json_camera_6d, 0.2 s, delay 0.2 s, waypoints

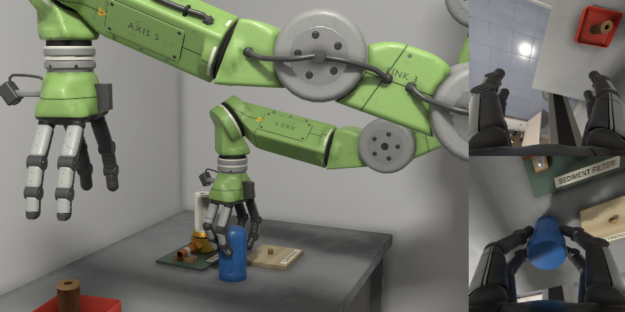R -4 177 1270, 0 99 17, 69 -12 72, 39, tips 19 -27 147, 18 28 147, -18 28 147, -18 -28 147. L -193 46 771, 0 99 17, 17 -17 97, 126, tips 18 74 147, 18 -74 147, -18 -74 147, -18 74 147. Base. Camera 1318, 0 -99 -17
{"right": {"position": [-0.004, 0.177, 1.270], "rotation": [-0.727, -0.115, 0.677, 0.687, -0.122, 0.717], "gripper": 0.039, "thumb": [0.019, -0.027, 0.147], "index": [0.018, 0.028, 0.147], "middle": [-0.018, 0.028, 0.147], "ring": [-0.018, -0.028, 0.147]}, "left": {"position": [-0.193, 0.046, 0.771], "rotation": [-0.985, -0.025, 0.172, 0.174, -0.165, 0.971], "gripper": 0.126, "thumb": [0.018, 0.074, 0.147], "index": [0.018, -0.074, 0.147], "middle": [-0.018, -0.074, 0.147], "ring": [-0.018, 0.074, 0.147]}, "base": [0.000, 0.000, 0.000]}

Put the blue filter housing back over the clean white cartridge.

{"right": {"position": [-0.004, 0.176, 1.269], "rotation": [-0.729, -0.125, 0.673, 0.685, -0.121, 0.719], "gripper": 0.021, "thumb": [0.019, -0.003, 0.137], "index": [0.018, -0.006, 0.133], "middle": [-0.018, -0.006, 0.133], "ring": [-0.018, 0.005, 0.133]}, "left": {"position": [-0.193, 0.046, 0.770], "rotation": [-0.985, -0.025, 0.171, 0.173, -0.165, 0.971], "gripper": 0.126, "thumb": [0.018, 0.074, 0.147], "index": [0.018, -0.074, 0.147], "middle": [-0.018, -0.074, 0.147], "ring": [-0.018, 0.074, 0.147]}, "base": [0.000, 0.000, 0.000]}
